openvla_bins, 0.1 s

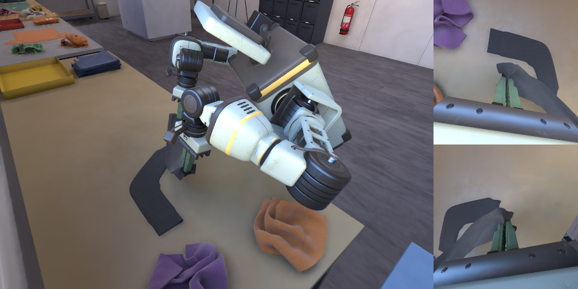R -136 -111 928, -24 79 56, 28 -49 82, 4. L -87 61 706, -23 79 57, -60 -57 56, 4. Base. Camera 626, 0 -79 -61

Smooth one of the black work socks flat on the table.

120 131 124 127 126 131 14 120 131 124 127 126 130 13 128 128 128
